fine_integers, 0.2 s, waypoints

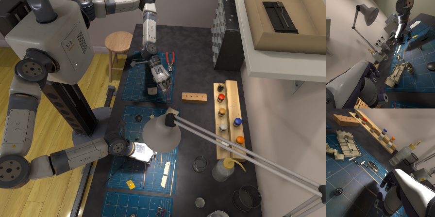R 503 -306 44, 0 0 -100, 96 27 0, 6, tips 18 32 106, 18 62 107, 7 43 74, -10 40 66, -21 39 60. L 509 25 114, 31 -27 -91, -54 74 -40, 15, tips 17 -26 107, 17 -68 108, 6 -43 74, -10 -40 66, -21 -39 60. Base. Camera 657 -608 958, -12 53 -84, 97 23 0
50290,-30551,4437,-19019,-24976,-25,552,1759,3202,10610,1789,6185,10748,658,4322,7410,-1001,4023,6591,-2138,3879,5969,50919,2501,11434,-9164,27327,-5345,1495,1738,-2568,10658,1717,-6789,10758,622,-4336,7396,-969,-4023,6575,-2116,-3935,5955,0,0,0

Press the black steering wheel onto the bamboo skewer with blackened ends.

50291,-30551,3337,-18830,-25139,-40,585,1749,3205,10577,1764,6199,10752,596,4320,7473,-1008,4097,6585,-2151,3902,5993,48743,782,11595,-6817,27971,-3956,1526,1732,-2536,10599,1714,-6800,10763,680,-4346,7380,-974,-4089,6599,-2132,-3947,5858,-29,-2,-2
